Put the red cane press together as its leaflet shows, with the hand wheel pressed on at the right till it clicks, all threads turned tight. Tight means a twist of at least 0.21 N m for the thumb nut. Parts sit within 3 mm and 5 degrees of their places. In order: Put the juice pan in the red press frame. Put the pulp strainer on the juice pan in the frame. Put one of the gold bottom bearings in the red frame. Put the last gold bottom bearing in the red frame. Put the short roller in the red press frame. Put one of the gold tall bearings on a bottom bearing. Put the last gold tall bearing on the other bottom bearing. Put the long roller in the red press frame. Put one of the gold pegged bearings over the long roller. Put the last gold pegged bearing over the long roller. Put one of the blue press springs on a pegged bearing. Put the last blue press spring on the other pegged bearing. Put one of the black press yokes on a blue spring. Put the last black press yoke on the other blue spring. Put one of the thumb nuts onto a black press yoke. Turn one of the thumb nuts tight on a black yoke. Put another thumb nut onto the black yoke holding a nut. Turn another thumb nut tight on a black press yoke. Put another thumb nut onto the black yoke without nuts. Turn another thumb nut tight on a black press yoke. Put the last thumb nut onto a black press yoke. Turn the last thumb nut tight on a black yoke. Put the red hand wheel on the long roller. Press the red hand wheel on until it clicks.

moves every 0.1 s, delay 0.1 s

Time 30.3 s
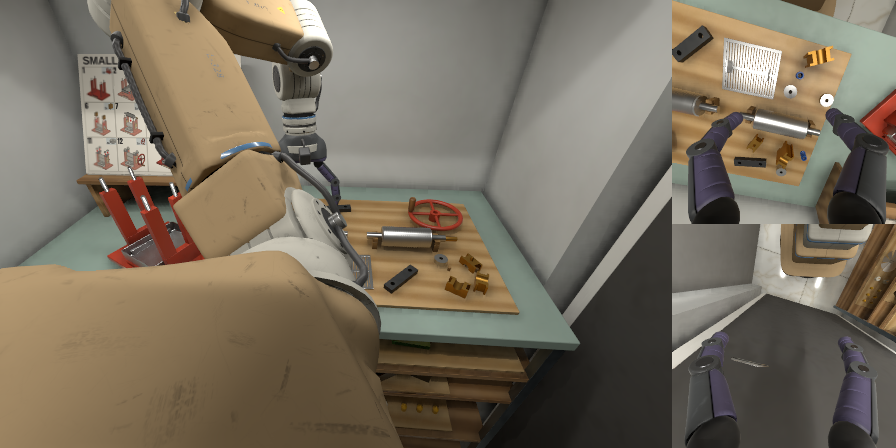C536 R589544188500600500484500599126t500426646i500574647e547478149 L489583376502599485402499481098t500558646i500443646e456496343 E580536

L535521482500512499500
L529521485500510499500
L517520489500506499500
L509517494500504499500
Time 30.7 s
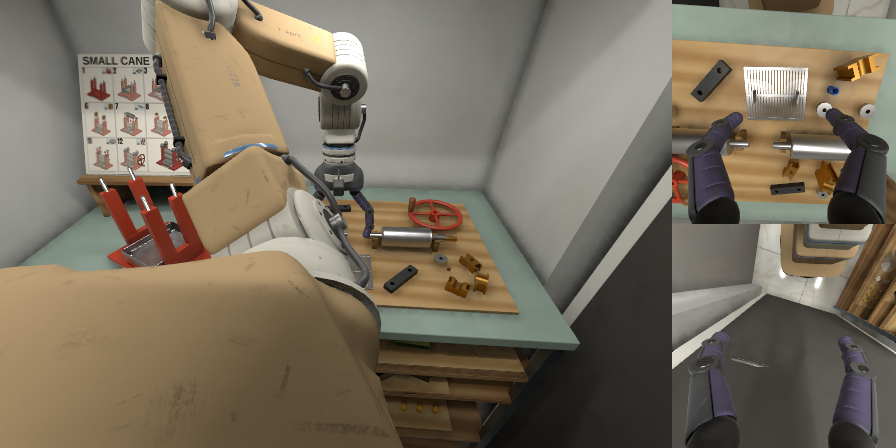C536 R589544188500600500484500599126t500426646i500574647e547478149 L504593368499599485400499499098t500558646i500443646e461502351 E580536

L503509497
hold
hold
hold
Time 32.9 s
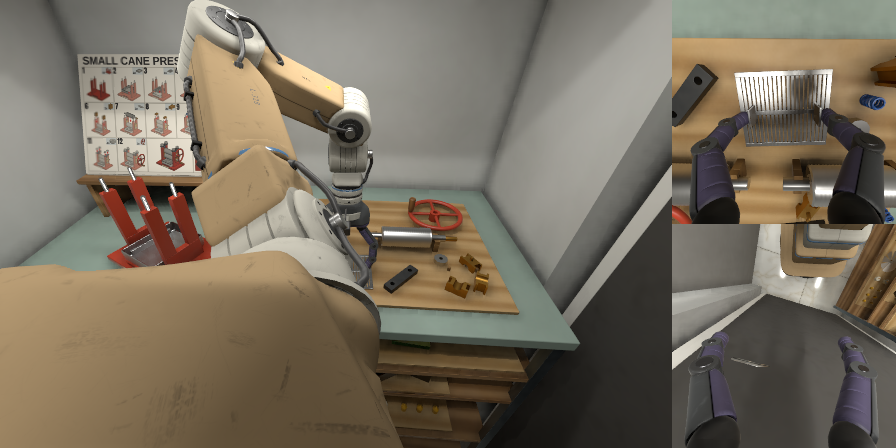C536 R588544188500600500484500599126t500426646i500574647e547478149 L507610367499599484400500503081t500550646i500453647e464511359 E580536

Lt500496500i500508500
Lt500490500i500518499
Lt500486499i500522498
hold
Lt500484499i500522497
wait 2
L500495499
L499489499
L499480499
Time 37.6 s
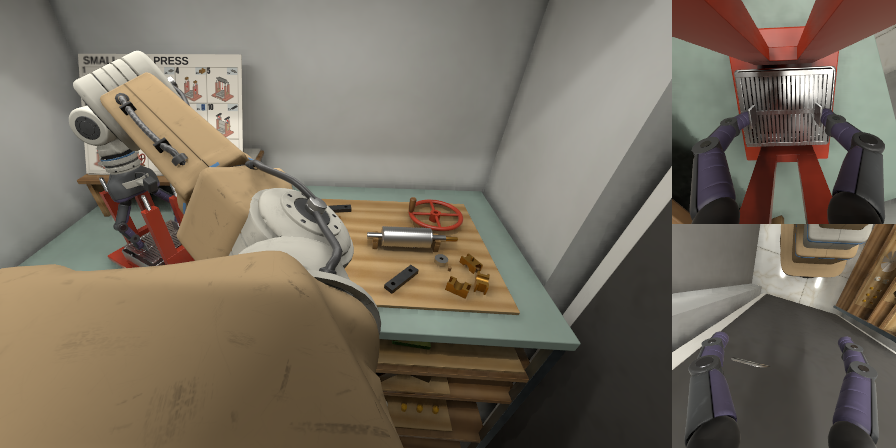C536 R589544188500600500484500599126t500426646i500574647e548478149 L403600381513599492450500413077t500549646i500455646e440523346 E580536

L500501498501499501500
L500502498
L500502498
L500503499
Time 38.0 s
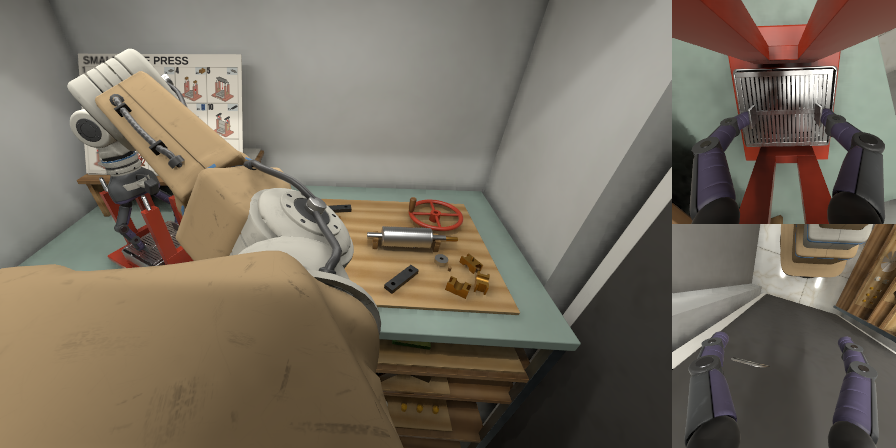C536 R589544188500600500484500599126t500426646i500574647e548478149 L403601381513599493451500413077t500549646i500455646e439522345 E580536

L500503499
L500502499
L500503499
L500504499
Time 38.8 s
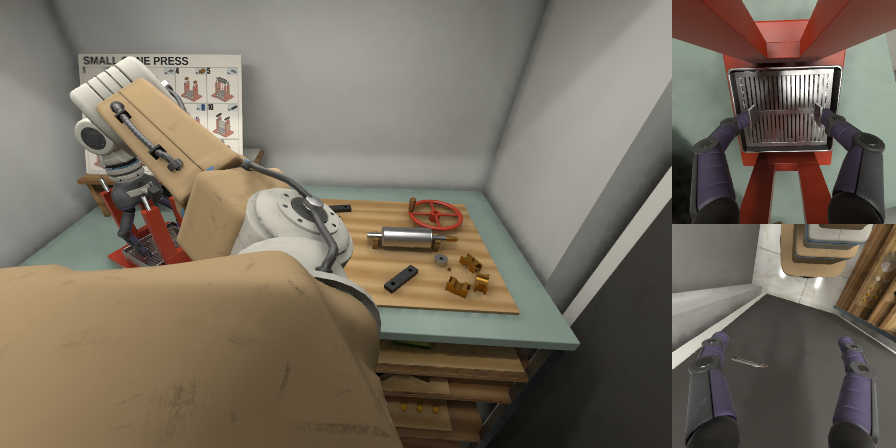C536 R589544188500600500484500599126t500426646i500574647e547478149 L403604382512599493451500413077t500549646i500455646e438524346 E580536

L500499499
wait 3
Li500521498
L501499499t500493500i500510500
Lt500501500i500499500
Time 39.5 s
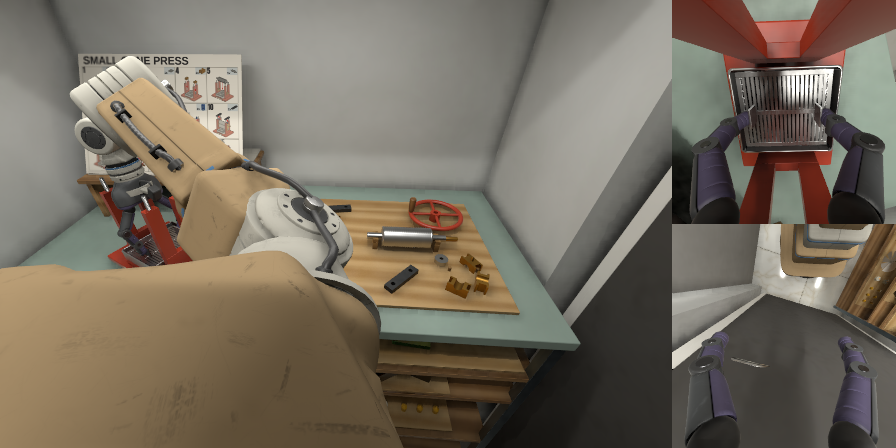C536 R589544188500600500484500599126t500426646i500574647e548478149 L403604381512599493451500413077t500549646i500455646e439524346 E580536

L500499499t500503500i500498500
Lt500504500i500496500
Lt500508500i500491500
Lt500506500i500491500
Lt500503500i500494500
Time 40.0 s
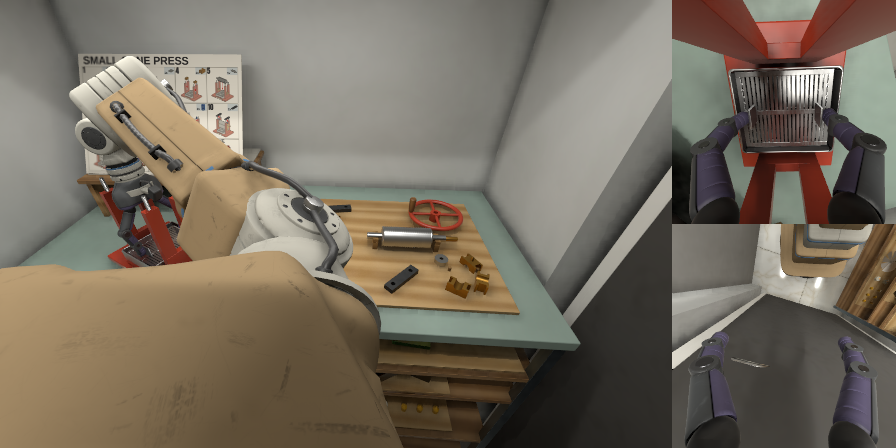C536 R589544188500600500484500599126t500426646i500574647e548478149 L403604382513599493451500413084t500552646i500452647e438524346 E580536

hold
Lt500499500
hold
L500491499
L500479499
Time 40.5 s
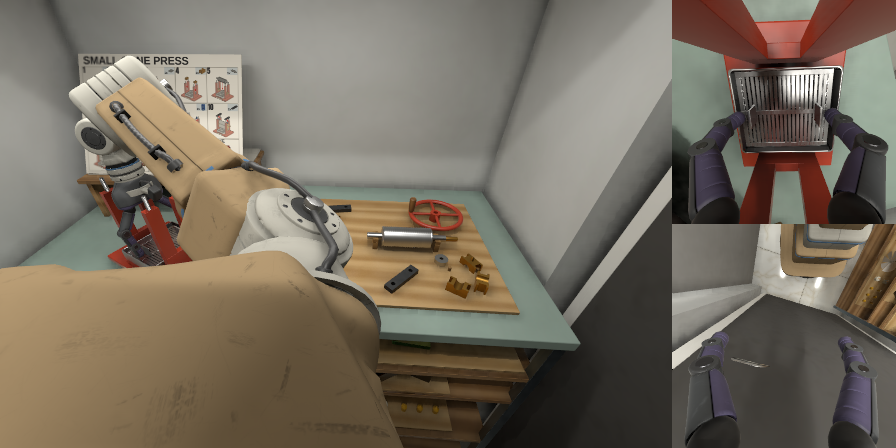C536 R589544188500600500484500599126t500426646i500574647e548478149 L403604382513599493451500413094t500556646i500445647e438524346 E580536

L500464498
L500453498
L500446499
L501445499t500499500i500501500
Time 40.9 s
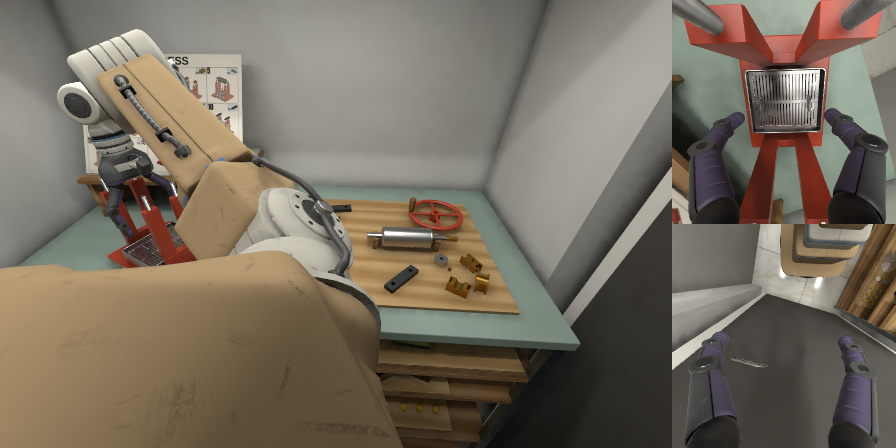C536 R589544188500600500484500599126t500426646i500574647e548478149 L403590381512599493451500413095t500556646i500445647e442517346 E580536

L502446499t500488500i500512500
L504447499500501499500
L517457501500504500500t500490500i500512500
L535474504500508500500t500495500i500512500
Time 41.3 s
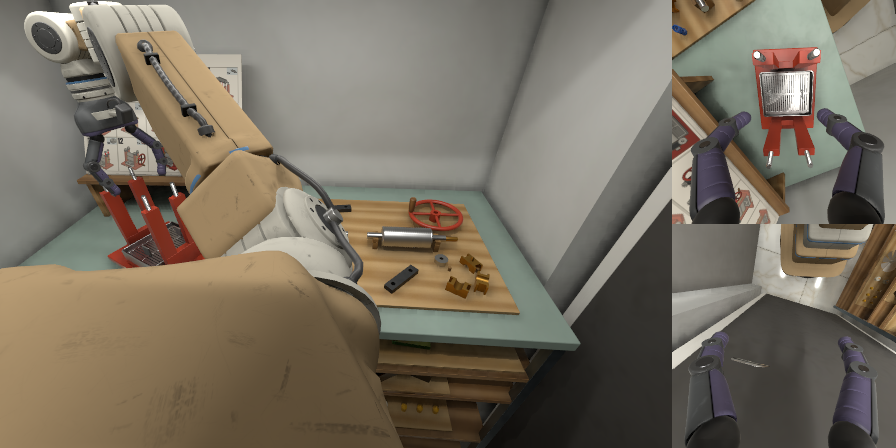C536 R589544188500600500484500599126t500426646i500574647e548478149 L404567382512599493450500413078t500547646i500452647e447509347 E580536

L548487506501511500500t500497500i500512500e526468494
L552496507501512500500t500496500i500512500e520471489
L554498506500513500500t500494500i500512500e516475488
L553498506500513500500t500489500i500505500
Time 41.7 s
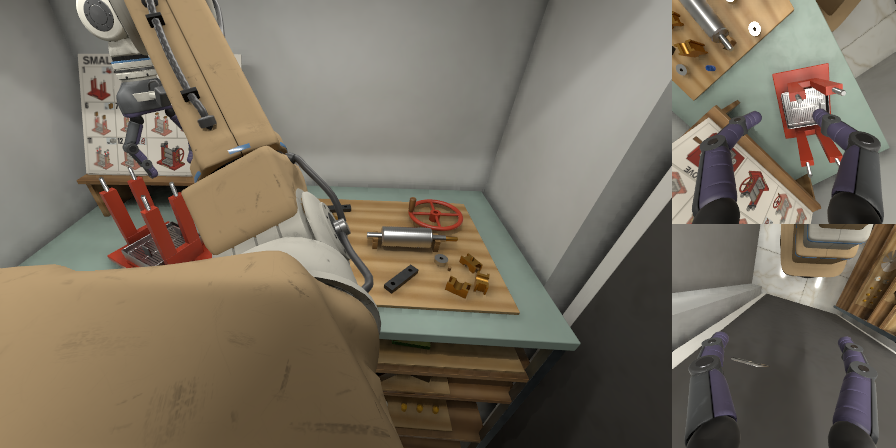C536 R589544188500600500484500599126t500426646i500574647e547478149 L425560385509599493436500423058t500541646i500467647e457496344 E580536

L552499506501513500500t500488500i500505500
L553501506501513499500t500496500
L553502504500512499500t500498499i500509498e500499497
L552502501501512500500t500496500i500502500e497502499
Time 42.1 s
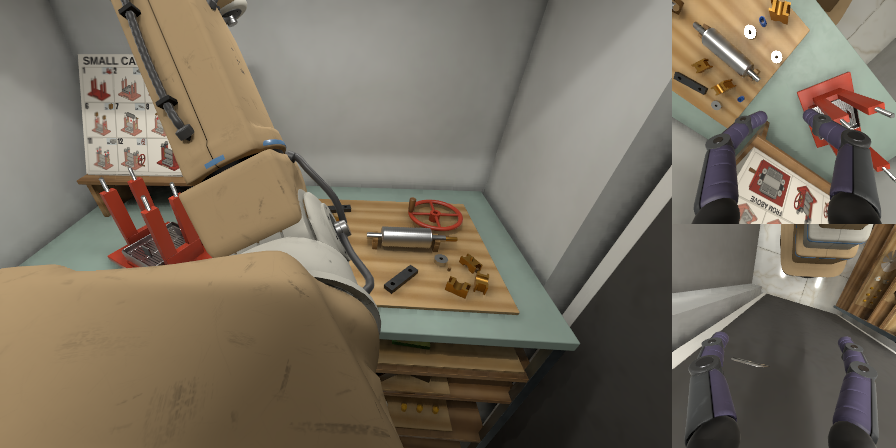C536 R589544188500600500484500599126t500426646i500574647e547478149 L449561388506599492422500437042t500531646i500473647e460490339 E580536

L552504498501513500500t500494499i500507498e496502499
L552505496501513499500t500496501i500497501e500499499
L551506494501512499500t500499500e503498500
L552508491501512499500e504499503
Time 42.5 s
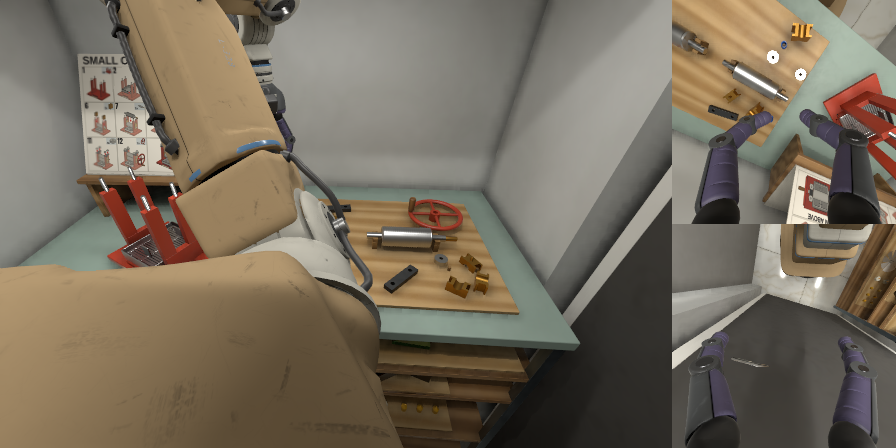C536 R589544188500600500484500599126t500426646i500574647e547478149 L469563388503600492413499451032t500527646i500478646e460489338 E580536

L551510489501513499500e504502506
L550511487501513499500
L549512485501512499500
L549513483501512499500
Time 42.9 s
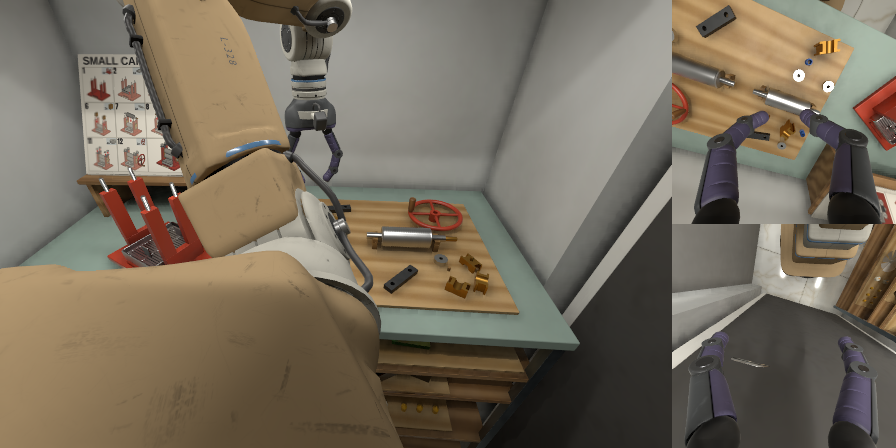C536 R589544188500600500484500599126t500426646i500574647e547478149 L494568383501600493404499471036t500527646i500474647e462490340 E580536

L549514482501513499500
L548514482501513499500
L549514482501513499500
L548513482500512498500
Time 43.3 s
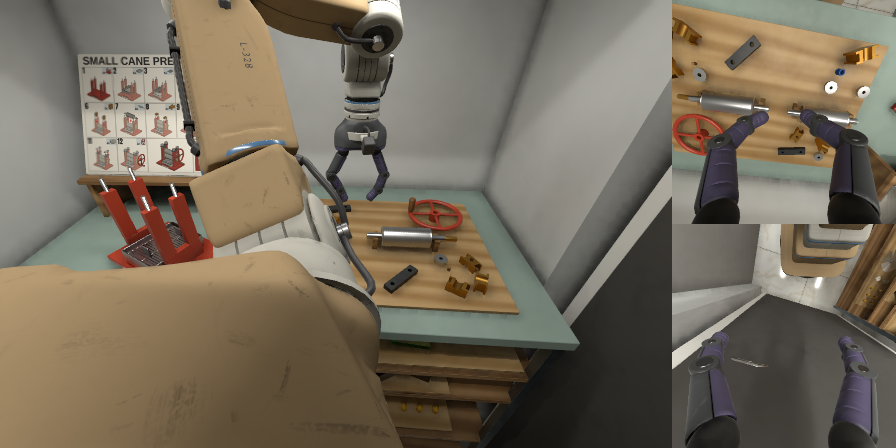C536 R589544188500600500484500599126t500426646i500574647e547478149 L512574377499600495401499487036t500527646i500474647e469492347 E580536

L549514482500513498500
L548514483501513499500
L548513483501512499500
L548513483501512498500
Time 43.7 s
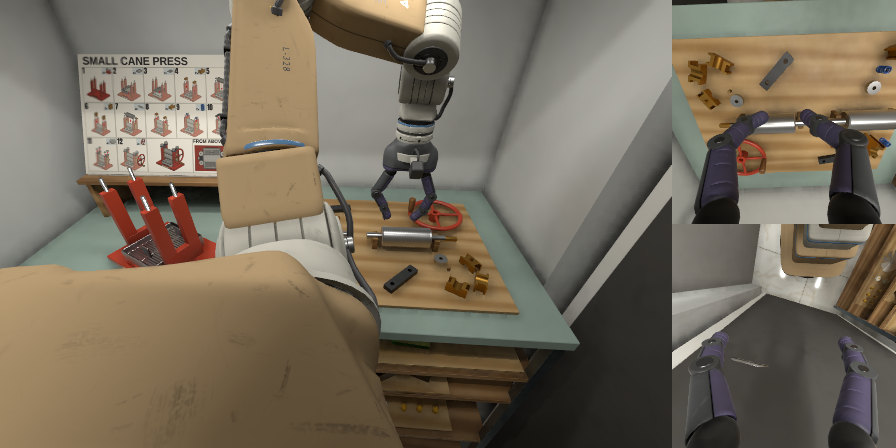C536 R588544188500600500484500599126t500426646i500574647e547478149 L536581368498600497400498509036t500527646i500474647e484494352 E580536

L547513483501512498500
L548513483501513498500
L548513483501513498500e546508495
L548513483501512498500e545515496
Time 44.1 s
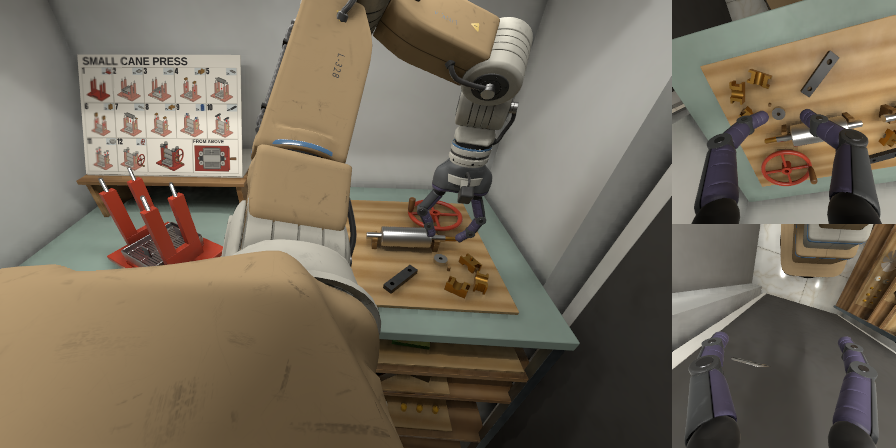C536 R588544188500600500484500599126t500426646i500574647e547478149 L557587361498600499404499528036t500527646i500474647e504495352 E580536

L544515484501512498500e542521498
L536519486500510498500e535524500
L523520491500507498500e525521501
L511519496
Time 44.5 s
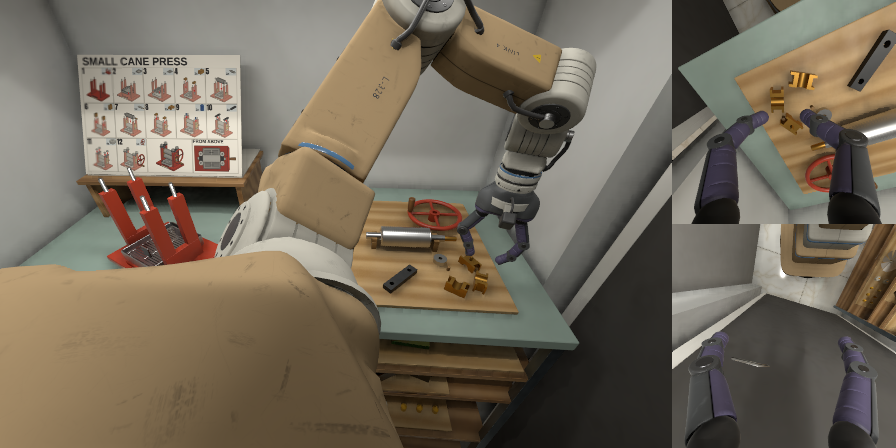C536 R588544188500600500484500599126t500426646i500574647e546478149 L574595355499600499410499543036t500527646i500474647e521502350 E580536

L504514498
hold
hold
hold
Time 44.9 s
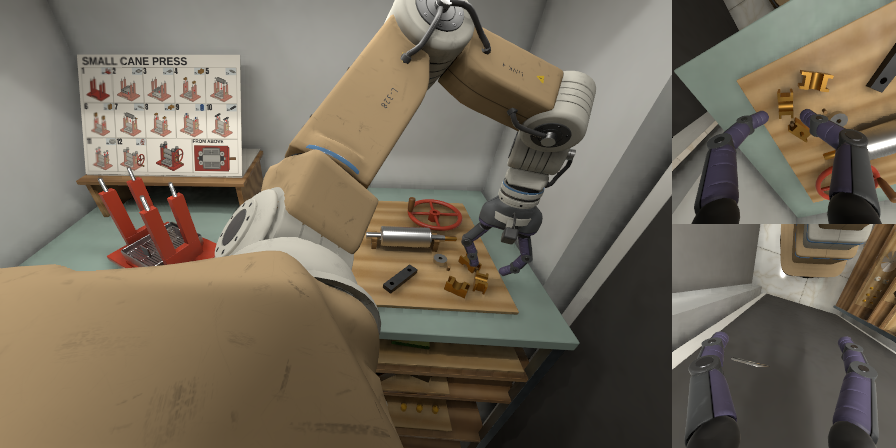C536 R588544188500600500484500599126t500426646i500574647e546478149 L577600354500600500410500544036t500527646i500474647e525507351 E580536

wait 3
L498498499
hold
hold
L499500500
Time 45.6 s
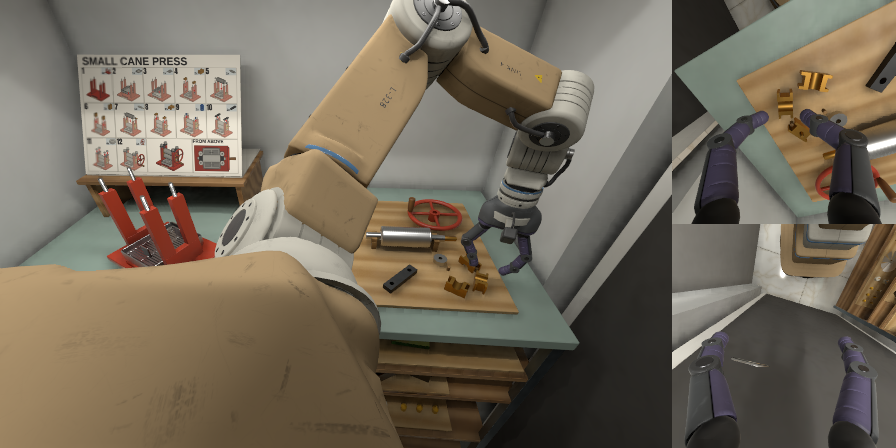C536 R588544188500600500484500599126t500426646i500574647e546478149 L576600354500600500410500544036t500527646i500474647e525507351 E580536

L499510501501499501500
L499521502
L499520501
L498514500
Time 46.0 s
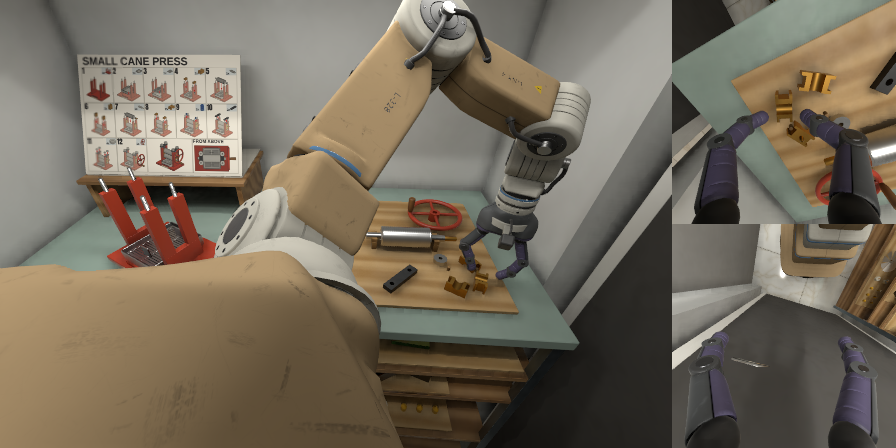C536 R588544188500600500484500599126t500426646i500574647e546478149 L576604355499600500410499544036t500527646i500474647e527509352 E580536

L498510499
L499508499i500501499
L500506499t500496499i500508498
L500504499t500497500i500503500
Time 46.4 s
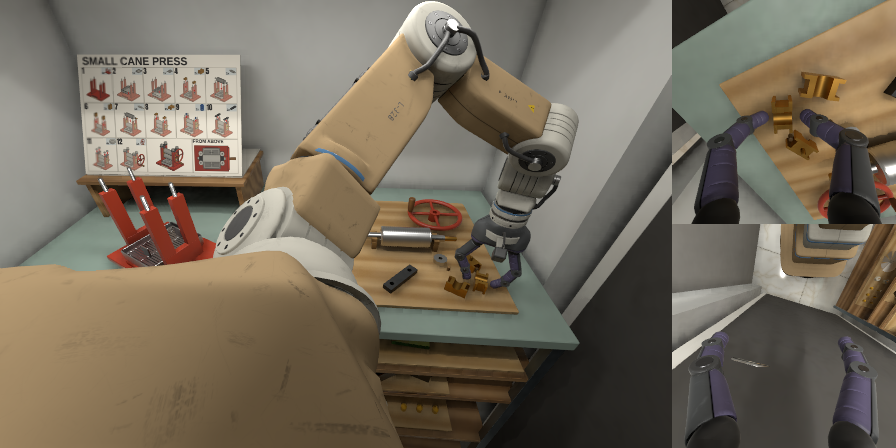C536 R588544188500600500484500599126t500426646i500574647e546478149 L576611355499600500410499543036t500527646i500474647e528512352 E580536

Lt500495499i500508498
Lt500501501i500499501
Lt500496499i500507498
Lt500497501i500502501
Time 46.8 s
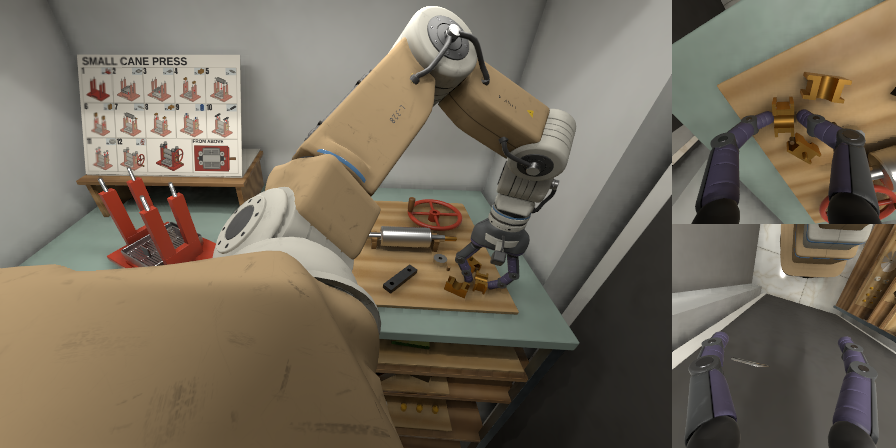C536 R588544188500600500484500599126t500426646i500574647e546478149 L576613355499600500410499543027t500524646i500480646e528513352 E580536

Li500503501
Lt500497501i500497501
Lt500495500
Lt500495500
Lt500496498i500507498
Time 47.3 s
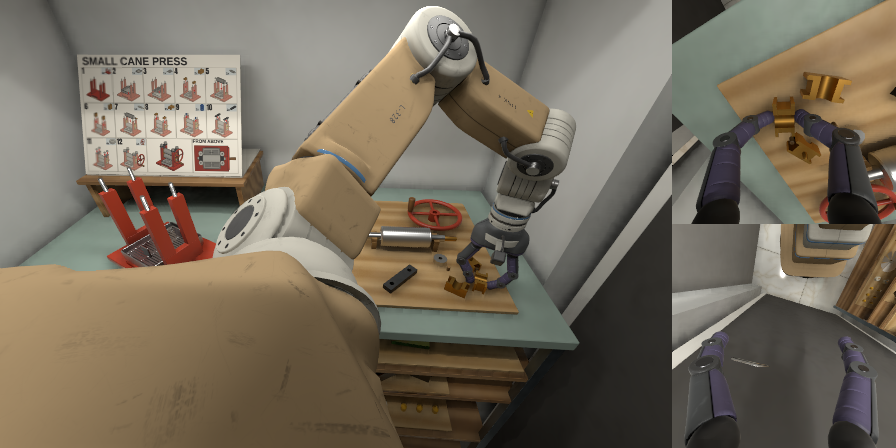C536 R588544188500600500484500599126t500426646i500574647e546478149 L576613356499600500410499543022t500519646i500480646e528513353 E580536

Lt500492496i500517494
Lt500486493i500525490
hold
Lt500485494
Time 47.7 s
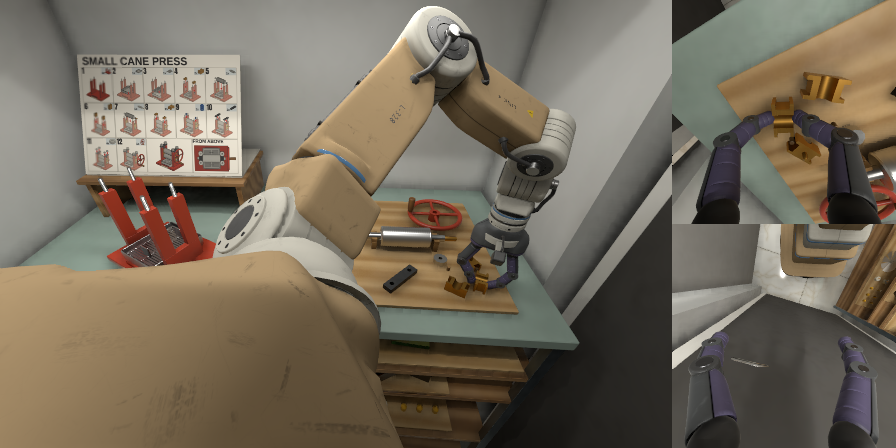C536 R588544188500600500484500599126t500426646i500574647e546478149 L576613355499600500410499543018t500517645i500482646e528513352 E580536

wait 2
L499494499
L499489499
L499483499
L499477499
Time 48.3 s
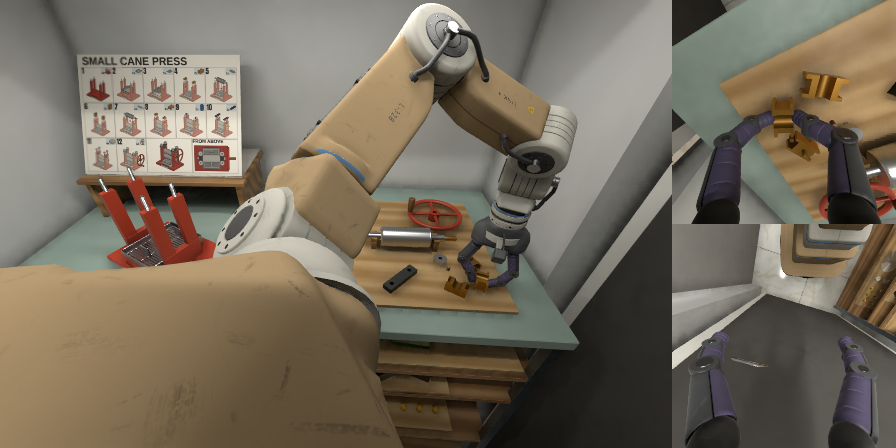C536 R588544188500600500484500599126t500426646i500574647e546478149 L576611355499600500410499543017t500516645i500483646e528512352 E580536

L499472498
L498471499
L497474500
L497481500
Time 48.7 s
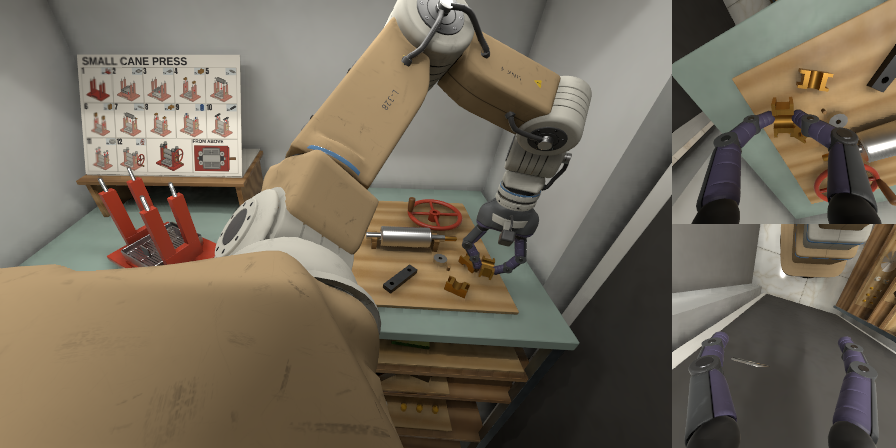C536 R588544188500600500484500599126t500426646i500574647e546478149 L576601356500600500410499543017t500516645i500483646e525507351 E580536

L498489500
hold
hold
hold
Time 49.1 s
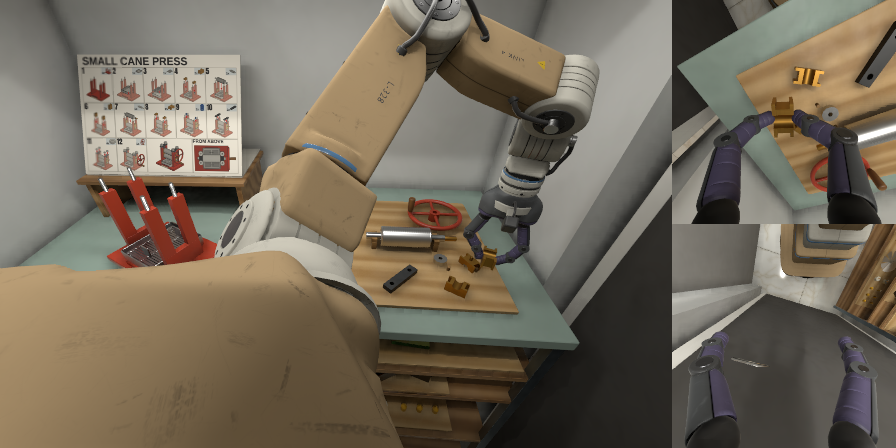C536 R588544188500600500484500599126t500426646i500574647e546478149 L575596356499600500410499543017t500516645i500483646e523504350 E580536

B499501504
B498504517
B496507535
B494511550
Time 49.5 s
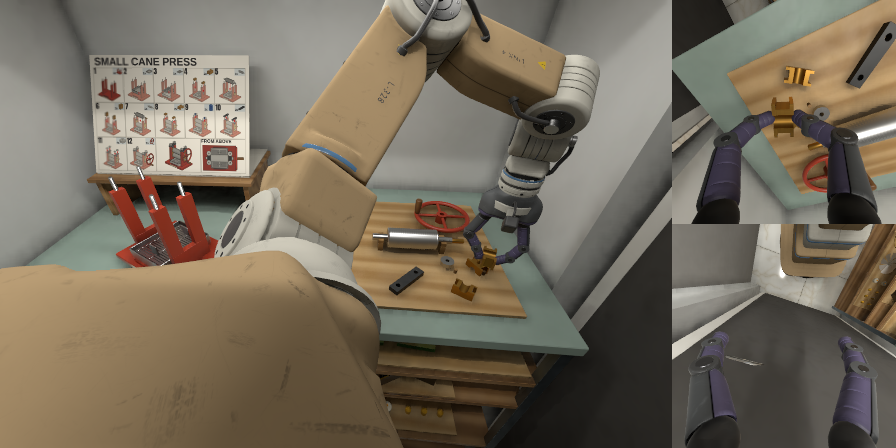C536 R588544188500600500484500599126t500426646i500574647e545478149 L575596356499600501410499543017t500516645i500483646e525504350 E580536

B492513558
B491513562
B492512559
B494511550
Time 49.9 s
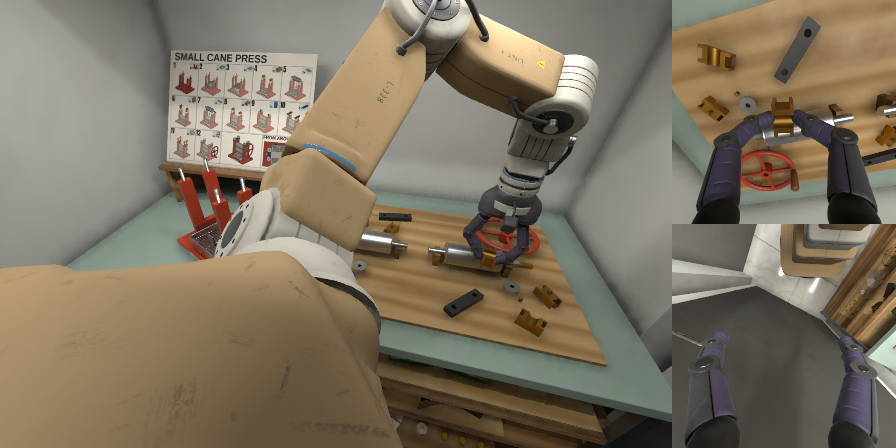C537 R588544188500600500484500599126t500426646i500574647e546478149 L575596356499600500410499543017t500516645i500483646e523504350 E580536

B496508534
B498504517
hold
hold
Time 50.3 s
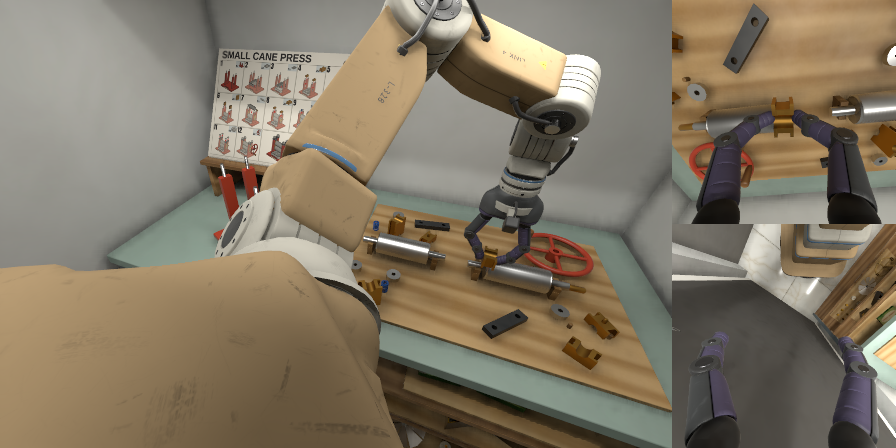C537 R588544188500600500484500599126t500426646i500574647e546478148 L576596355500600500410499543017t500516645i500483646e524504350 E580536

hold
hold
L498498500
hold
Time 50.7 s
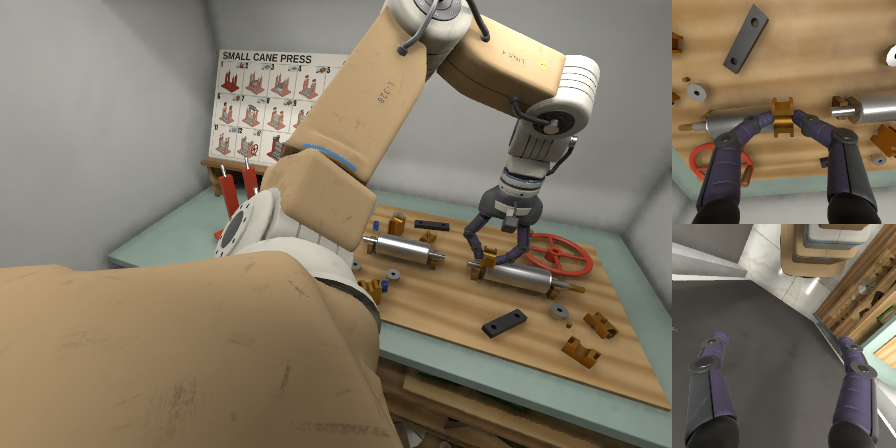C536 R588544188500600500484500599126t500426646i500574647e546478149 L575596356499600500410499543017t500516645i500483646e524504350 E580536

hold
L497489497500495500500
L493480498500488499500
L479477508500480499500
L465478521500475500500
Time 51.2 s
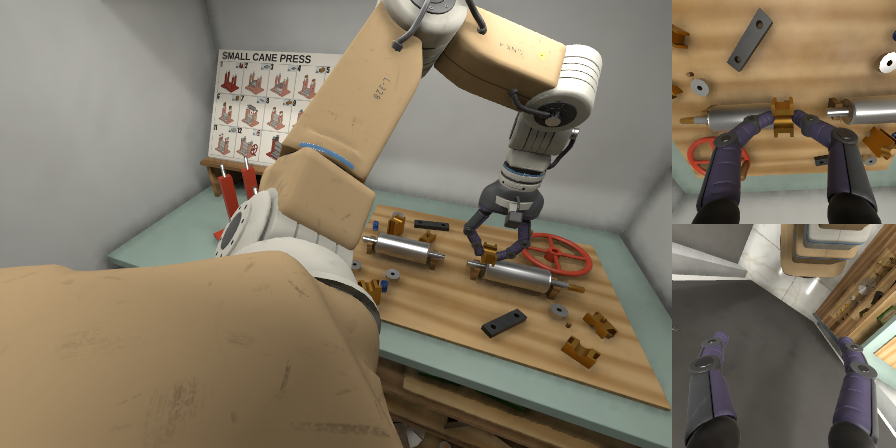C536 R588544188500600500484500599126t500426646i500574647e546478149 L575593356500600500408500538017t500516645i500483646e521503350 E580536

L458480527500473500500
L456480527500471500500e463494508
L456480526500471501500e466488500
L457479526500472501500e470484494
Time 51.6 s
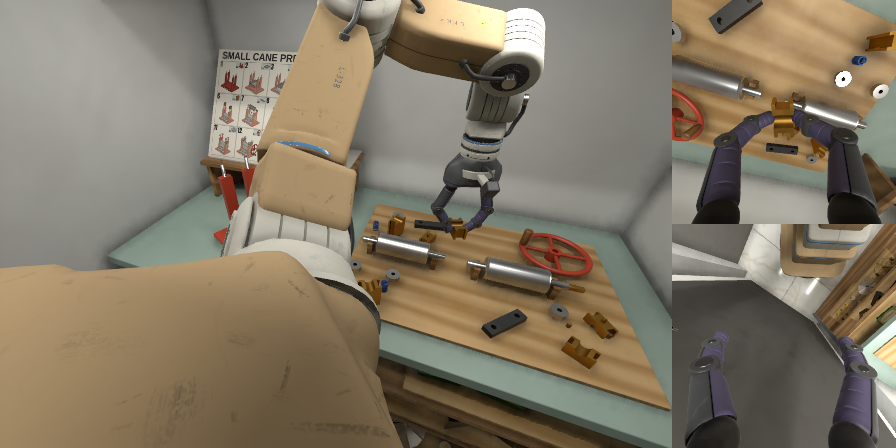C536 R588544188500600500484500599126t500426646i500574647e546478149 L558584366501600500400501496017t500516645i500483646e504501356 E580536

L457479527500472501500e472484491
L456479528501471501500e474487491
L456479527501471501500e479489490
L456479527500472501500e482491491
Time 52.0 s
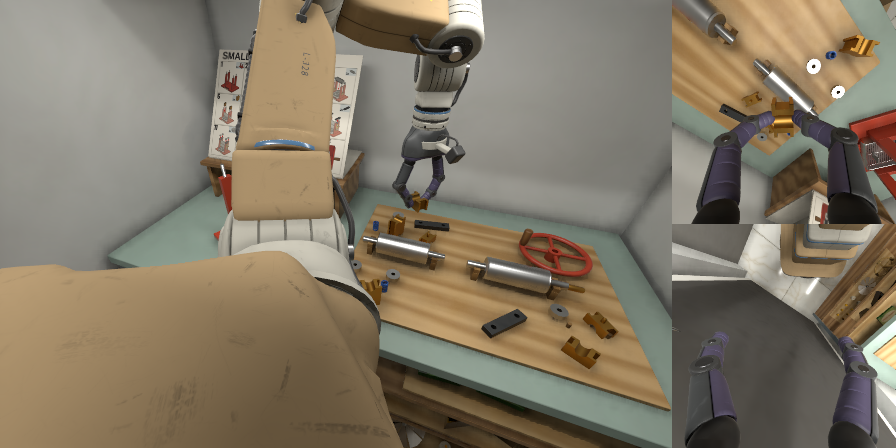C536 R588544188500600500484500599126t500426646i500574647e547478149 L540576378501600500411501455017t500516645i500483646e490495354 E580536

L455479527500471501500e486490490
L456480526501472501500e490490490
L453481524501471501500e491493492
L453483521501472501500e493494492
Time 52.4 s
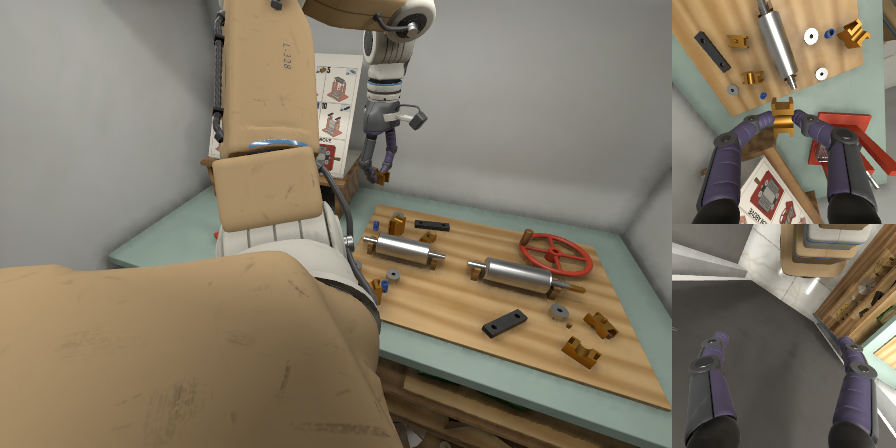C536 R588544188500600500484500599126t500426646i500574647e547478149 L523569389501600499434500425017t500516645i500483646e482491350 E580536

L451485519501472501500e493495493
L450486516501472501500e494496494
L447488513501472501500e492497495
L446491510501472501500e491500498
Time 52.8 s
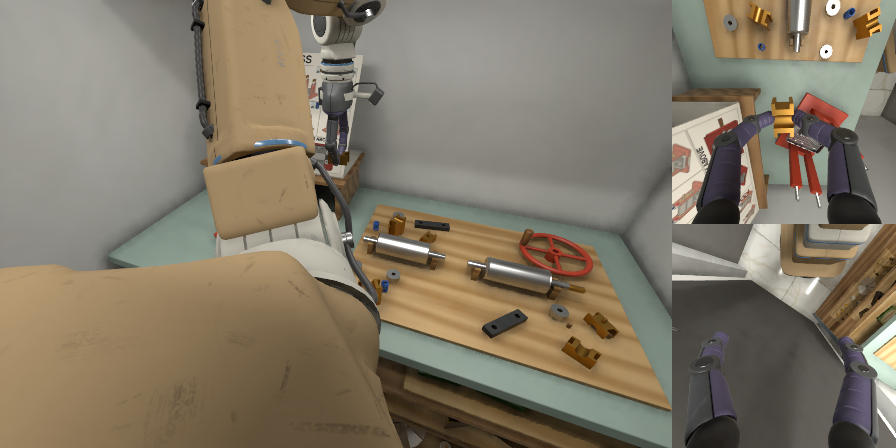C536 R588544188500600500484500599126t500426646i500574647e547478149 L500562399501600500476500403017t500516645i500483646e478489347 E580536

L447494507500472501500e491502499
L447495504500472501500e491502499
L446496502501472501500e489504500
L445497500501472501500e489508503
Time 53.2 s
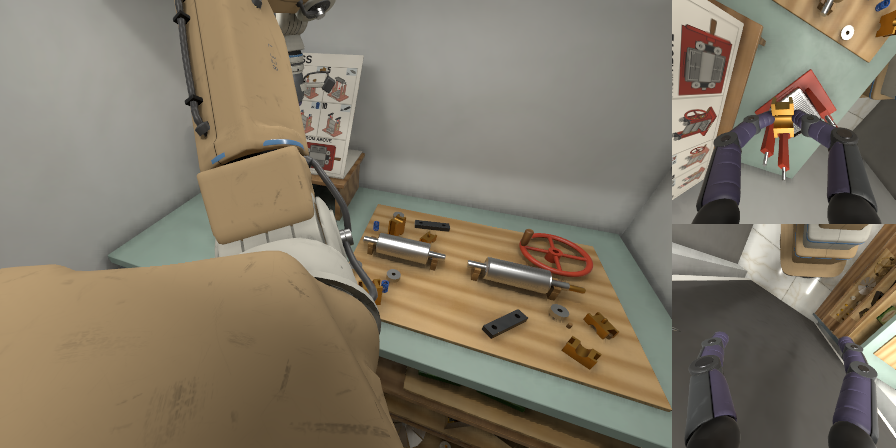C536 R589544188500600500484500599126t500426646i500574647e547478149 L477560403501600500518500402017t500516645i500483646e473490346 E580536

L446498500500472501500e492510507
L447501500500473501500e493510508
L457509500500479501500e489511506
L469518499500485501500e485514505
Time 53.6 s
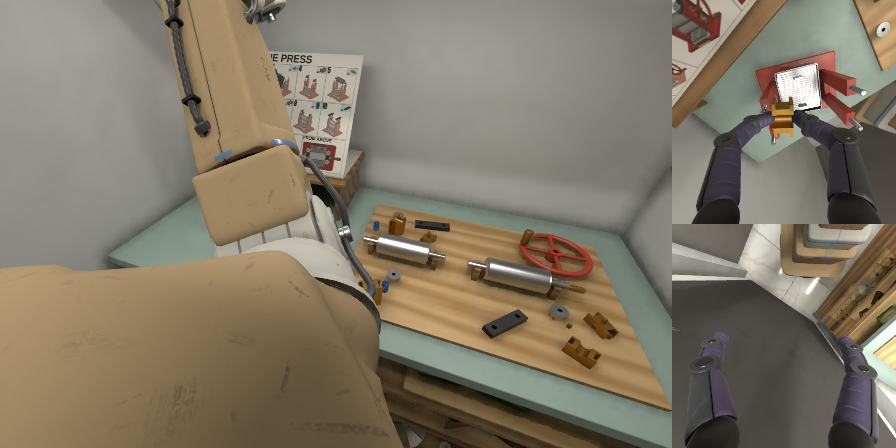C536 R589544188500600500484500599126t500426646i500574647e547478149 L454560404501600500557500418017t500516645i500483646e468494347 E580536

L482521499500492501500
L494519499
L499511499
hold
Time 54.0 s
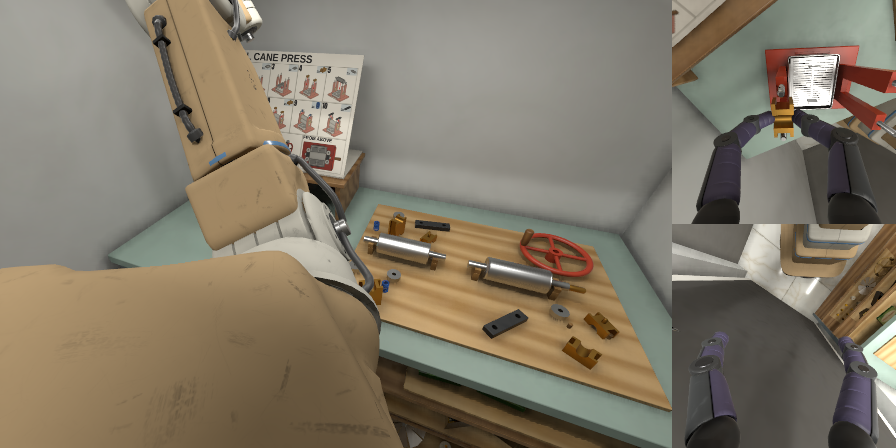C536 R589544188500600500484500599126t500426646i500574647e547478149 L446568404501600500568500427017t500516645i500483646e461499349 E580536

hold
hold
L499499499501500500500
L499500499501500499500
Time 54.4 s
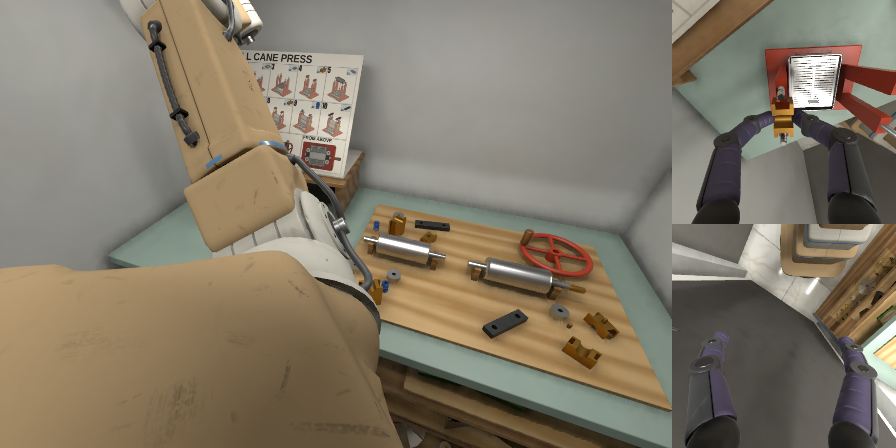C536 R589544188500600500484500599126t500426646i500574647e547478149 L446570404500600500568500427017t500516645i500483646e461499349 E580536

L499501499501500499500
L499502499
L499502498
L500502498
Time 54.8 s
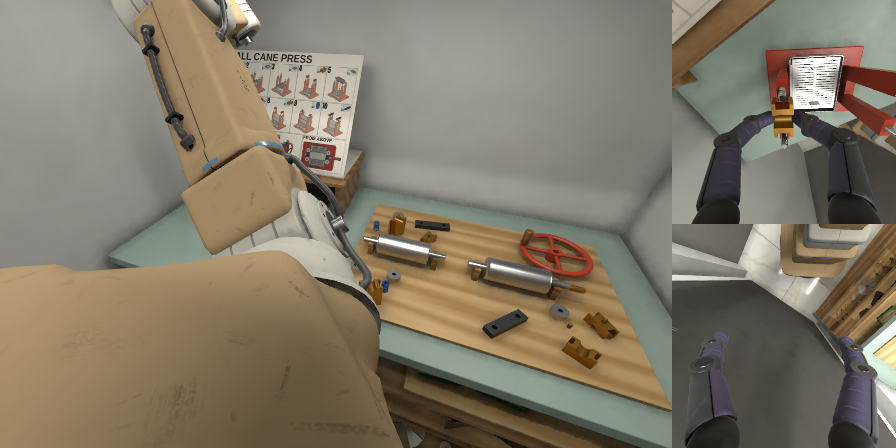C536 R589544188500600500484500599126t500426646i500574647e547478149 L446571404501600502568501427017t500516645i500483646e459499348 E580536

L499501498
L499501499
L499500499
hold
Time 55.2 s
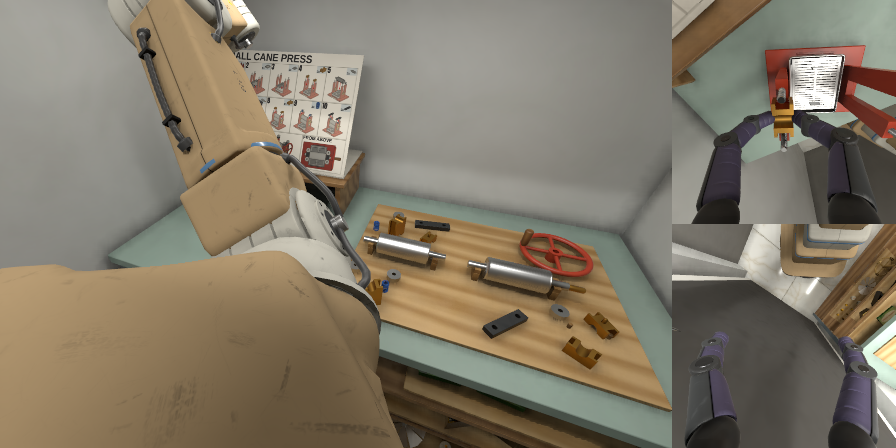C536 R589544188500600500484500599126t500426646i500574647e547478149 L446573404501600502568501427017t500516645i500483646e458500348 E580536

hold
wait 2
L500503499
L500508499
L499513498
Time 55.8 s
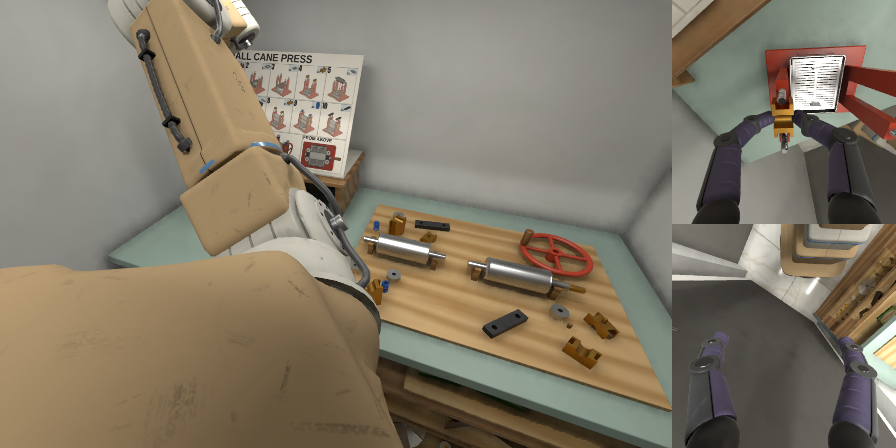C536 R589544188500600500484500599126t500426646i500574647e547478149 L446574404501600502568501427017t500516645i500483646e457501348 E580536

L499517498
L499523499
L500527499499500501500
L500528499
